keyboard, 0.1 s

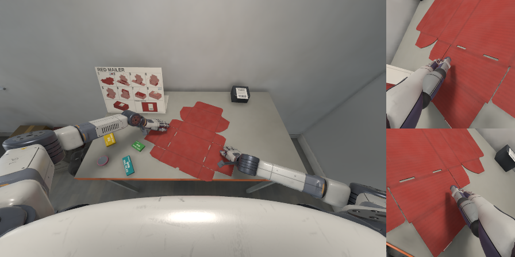R 200 708 236, 0 99 -17, -3 17 99, 28, tips 55 104 74, 27 143 98, 6 152 103, -18 145 97, -40 121 88. L -246 708 436, -13 99 -10, -74 -17 -65, 30, tips 55 -104 74, 27 -144 96, 4 -153 102, -18 -145 98, -40 -123 85. Base. Head 0 56. Camera 1496, 0 83 56, 100 0 0

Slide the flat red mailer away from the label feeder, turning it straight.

R> d5 s6 q3 x2 index 0 -1 1 L> d1 s23 q2 x1
